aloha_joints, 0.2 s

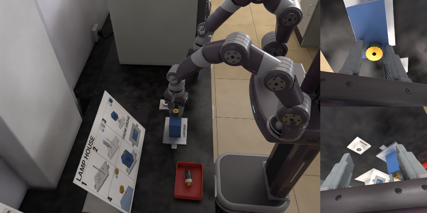R joints 6 -5 48 100 39 32 -93, 417 -154 169, 21 31 -93, -82 58 0, 78. L joints -18 33 22 82 -1 43 -93, 486 52 117, 0 1 -100, 93 -37 0, 38. Torso joints 718. Base. Camera 438 856 1047, 10 -66 -74, -99 -10 -4
[-0.314, 0.579, 0.381, 1.436, -0.012, 0.746, -1.625, 0.41, 0.109, -0.090, 0.836, 1.753, 0.675, 0.553, -1.630, 0.83, 0.718, 0.000, 0.000, 0.000]

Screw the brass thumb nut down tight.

[-0.314, 0.580, 0.382, 1.431, -0.009, 0.753, -1.113, 0.41, 0.109, -0.090, 0.836, 1.753, 0.675, 0.553, -1.631, 0.83, 0.718, 0.000, 0.000, 0.000]
